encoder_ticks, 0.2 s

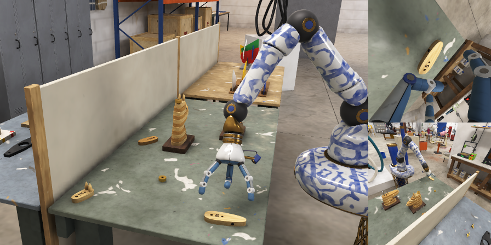R joints -9 34 17 116 44 28 -109, 427 289 74, -4 50 -86, -5 86 50, 104, tips 0 20 118, 70 41 145, -69 40 146. Torso joints 576. Base. Camera 310 1185 627, 26 -90 -35, -96 -28 3
1946,2435,2246,3370,2544,2367,806,104,0,20,118,70,41,145,-69,40,146,576,0,0,2048

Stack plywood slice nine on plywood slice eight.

1947,2435,2247,3371,2545,2365,805,118,0,29,108,75,44,144,-74,43,144,576,0,0,2048
